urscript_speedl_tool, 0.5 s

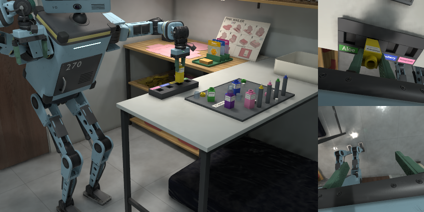R -524 398 1426, 0 100 0, -66 0 -75, 110. L 121 609 1956, -1 100 0, -74 -1 -67, 35. Base. Camera 736, 0 40 92, 100 0 0

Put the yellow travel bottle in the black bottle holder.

speedl(in_tool([0.000, 0.000, 0.000, 0.00, 0.00, 0.00]), a=5) # right
rq_move(0) # right
speedl(in_tool([-0.002, 0.001, 0.018, 0.01, 0.02, 0.00]), a=5) # left
rq_move(183) # left
set_base([0.000, 0.000, 0.000])
